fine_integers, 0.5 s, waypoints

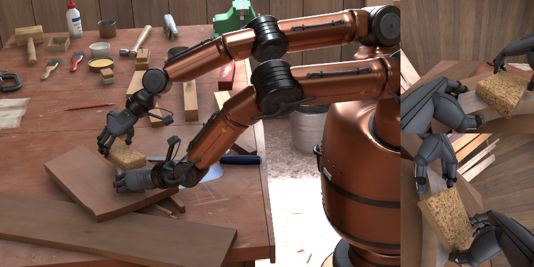R 746 -4 105, 27 -20 -94, 76 65 8, 56, tips 12 7 105, 18 75 106, 3 76 105, -11 67 102. L 704 96 70, 35 -73 -59, -93 -36 -11, 44, tips 13 -9 105, 17 -66 105, 3 -65 105, -11 -64 102. Camera 462 1541 985, 3 -88 -48, -100 -1 -6
74564,-359,10474,11872,25454,-952,5576,1210,717,10454,1764,7542,10562,287,7564,10530,-1061,6726,10198,70369,9646,6959,20001,-14565,11092,4388,1299,-938,10464,1744,-6633,10546,329,-6539,10523,-1073,-6406,10205

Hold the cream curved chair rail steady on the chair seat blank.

74565,-361,10074,11853,25490,-939,4096,1558,4418,9550,1713,5411,10420,307,6059,10329,-1064,6688,10196,70265,9648,6816,20012,-14494,11040,2990,1614,-4709,9380,1658,-4461,10048,371,-5278,10218,-1048,-5920,10138
